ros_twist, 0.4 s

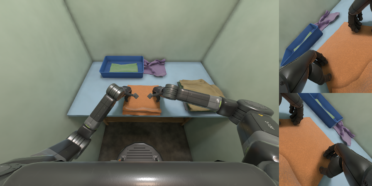R 458 -121 18, -2 0 -100, 97 22 -2, 36, tips 15 21 124, 21 72 125, 4 72 125, -13 73 122, -28 75 109. L 460 83 18, -1 0 -100, -97 23 1, 36, tips 15 -21 124, 21 -72 126, 4 -72 125, -13 -73 122, -27 -75 109. Base. Head 0 52. Camera 80 -1 592, 59 0 -80, 0 -100 0

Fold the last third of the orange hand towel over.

right_twist: {linear: {x: 0.002, y: -0.001, z: -0.006}, angular: {x: 0.00, y: 0.00, z: 0.00}}
right_gripper: {position: 0.015}
right_thumb: {thumb_x: 0.002, thumb_y: 0.044, thumb_z: -0.010}
right_index: {index_x: 0.000, index_y: -0.022, index_z: -0.007}
right_middle: {middle_x: 0.000, middle_y: -0.016, middle_z: -0.004}
right_ring: {ring_x: 0.000, ring_y: -0.019, ring_z: 0.000}
right_little: {little_x: 0.002, little_y: -0.020, little_z: 0.000}
left_twist: {linear: {x: 0.000, y: 0.001, z: -0.005}, angular: {x: 0.00, y: 0.00, z: 0.00}}
left_gripper: {position: 0.018}
left_thumb: {thumb_x: 0.002, thumb_y: -0.038, thumb_z: -0.008}
left_index: {index_x: -0.001, index_y: 0.024, index_z: -0.005}
left_middle: {middle_x: 0.000, middle_y: 0.013, middle_z: -0.003}
left_ring: {ring_x: 0.000, ring_y: 0.020, ring_z: 0.000}
left_little: {little_x: 0.000, little_y: 0.020, little_z: 0.000}
cmd_vel: {linear: {x: 0.000, y: 0.000}, angular: {z: 0.000}}
head: {pan: 0.00, tilt: 0.00}
